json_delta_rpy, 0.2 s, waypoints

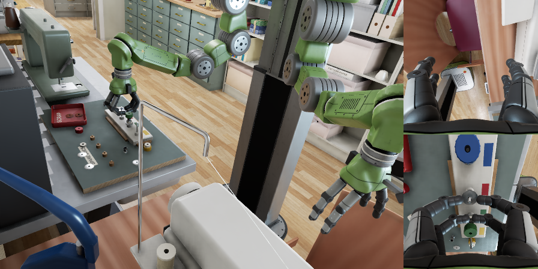R 465 -274 73, 0 0 -100, -100 2 0, 21, tips 19 -19 131, 18 17 131, -18 9 127, -18 -10 127. L 332 527 181, 0 0 -100, 96 -28 0, 126, tips 18 74 147, 18 -74 147, -18 -74 147, -18 74 147. Base. Camera 904 659 625, -58 -63 -52, -78 61 12

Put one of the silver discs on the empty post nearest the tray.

{"right": {"position": {"x": 0.6, "y": -0.4, "z": -6.5}, "rotation": {"roll": 0.3, "pitch": -0.2, "yaw": -0.4}, "grip": 0.05, "thumb": {"thumb_x": 0.0, "thumb_y": 7.1, "thumb_z": -4.1}, "index": {"index_x": 1.0, "index_y": -12.0, "index_z": -6.0}, "middle": {"middle_x": 0.0, "middle_y": -1.6, "middle_z": -0.8}, "ring": {"ring_x": 0.0, "ring_y": 3.0, "ring_z": -1.0}}, "left": {"position": {"x": 0.2, "y": -0.2, "z": 0.1}, "rotation": {"roll": -0.2, "pitch": 0.3, "yaw": -0.8}}, "base": {"forward": -0.5, "left": 0.0, "turn_left": 0.0}}
